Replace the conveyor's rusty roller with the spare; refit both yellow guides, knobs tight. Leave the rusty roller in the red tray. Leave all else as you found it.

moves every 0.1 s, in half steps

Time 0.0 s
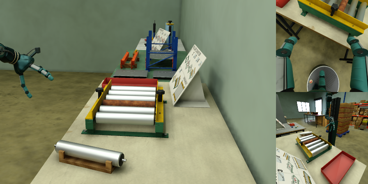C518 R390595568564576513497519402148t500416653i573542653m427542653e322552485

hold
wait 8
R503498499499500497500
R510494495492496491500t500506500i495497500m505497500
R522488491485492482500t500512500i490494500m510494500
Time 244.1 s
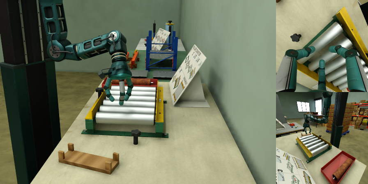C518 R484600524499600502477498597047t500469652i527516652m472516653e416555558

R557532412498514499500
R556544416498514499500
R553556425496512499500
R547560436496510499500
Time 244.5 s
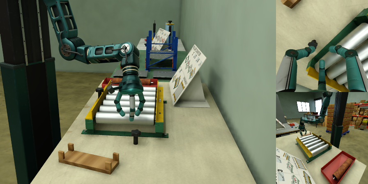C518 R496610506499600501486499599047t500469652i527516652m472516653e431552550

R534550455496508499500
R524534472498506499500
R513518487
R506508496
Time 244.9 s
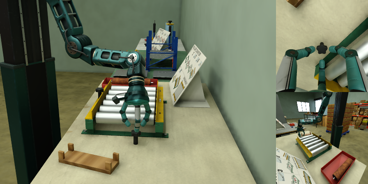C518 R500616501499600501490499599047t500469652i527516652m472516653e439549546

R502504501
hold
hold
hold
R501514498
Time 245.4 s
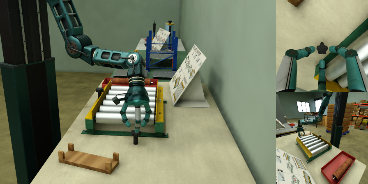C518 R500617501499600500490500599047t500469652i527516652m472516653e439549546

R499526497
R498532499498502499500
R500528500
R502518501
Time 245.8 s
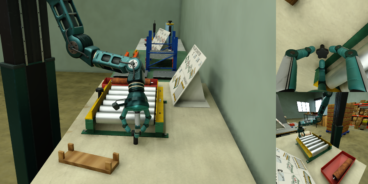C518 R500623500500600500490500600047t500469652i527516652m472516653e440548545

hold
R500500500
hold
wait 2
Rt500504500i496498500m505497499
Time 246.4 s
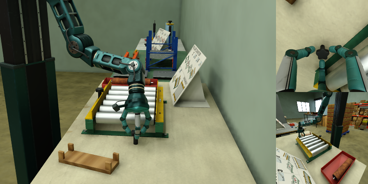C518 R500623500500600499490500600046t500469652i527516652m473516653e441548545

hold
Rt500504500i496498500m505497499
Rt500504500i496498500m504498500
Rt500504500i496498500m504498500
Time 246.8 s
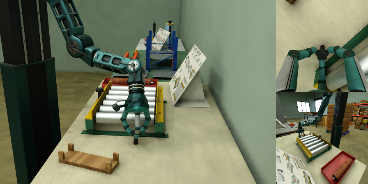C518 R500623500500600499490500600035t500474652i523513652m478513652e441548545

Rt500504500i496498500m504498500
Rt500503499i496498498m504498498
Rt500508497i489494495m511494495
Rt500514494i482490491m518490491
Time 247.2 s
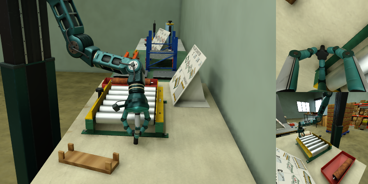C518 R500623500500600500490500600033t500475652i522513652m479512652e441548545

Rt500514493i482489490m519489490
R500496500i482490491
R500488500t500513494
R500476500
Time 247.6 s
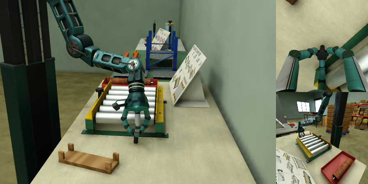C518 R500622500500600499490501600031t500477651i521512651m479512652e440548545

R500464500
R500460500
R500464500
R498476499
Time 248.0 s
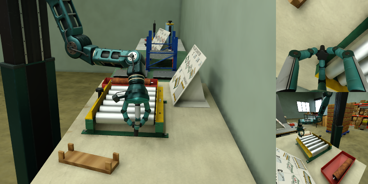C518 R500614500500600499490501600031t500477651i521512651m479512652e439549546

hold
R500498500
hold
hold
R504488508500492500500
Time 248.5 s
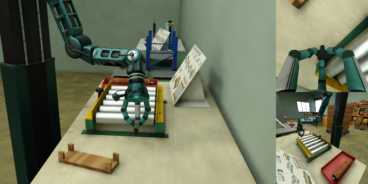C518 R500613500500600500490500599031t500477651i521512651m479512652e439549546

R511472517500484500500
R518452529500474500500
R524438540498466499500i483491492
R531434557498458499500
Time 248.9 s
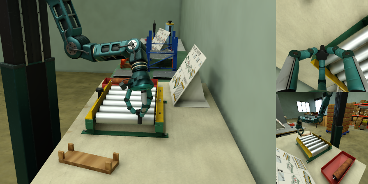C518 R505602507500600498469502595031t500477651i521512651m479512652e438550548

R533440572500454500500
R533452583502452501500
R533464589502452501500
R534476594502452501500i483492492m519489490
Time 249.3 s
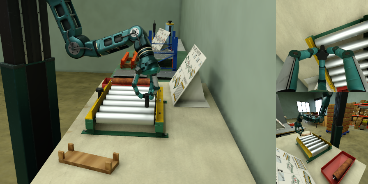C518 R512593525500600499438501578031t500477651i521512651m479512652e437550553

R533484596502454501500i483492492
R537486597502454501500i483492492
R537488597502452501500i483492492
R537494595502452501500i483492492
